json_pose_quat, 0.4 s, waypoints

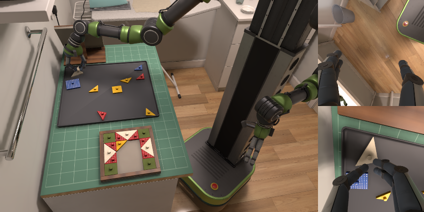R 538 -681 49, 0 1 -100, -98 22 0, 10, tips 0 -14 146, 12 13 147, -12 13 147. L 213 238 21, 36 24 -90, -89 -20 -41, 126, tips 0 75 145, 12 -74 147, -12 -74 147. Base. Camera 895 369 870, -47 -50 -73, -76 64 5
{"right": {"position": [0.538, -0.681, 0.049], "rotation": [0.002, -0.626, 0.780, 0.002], "gripper": 0.010, "thumb": [0.000, -0.014, 0.146], "index": [0.012, 0.013, 0.147], "middle": [-0.012, 0.013, 0.147]}, "left": {"position": [0.213, 0.238, 0.021], "rotation": [0.213, -0.772, 0.595, -0.073], "gripper": 0.126, "thumb": [0.000, 0.075, 0.145], "index": [0.012, -0.074, 0.147], "middle": [-0.012, -0.074, 0.147]}, "base": [0.000, 0.000, 0.000]}

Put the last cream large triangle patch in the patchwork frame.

{"right": {"position": [0.540, -0.692, 0.045], "rotation": [-0.001, -0.617, 0.787, 0.001]}, "left": {"rotation": [0.212, -0.772, 0.595, -0.072]}}
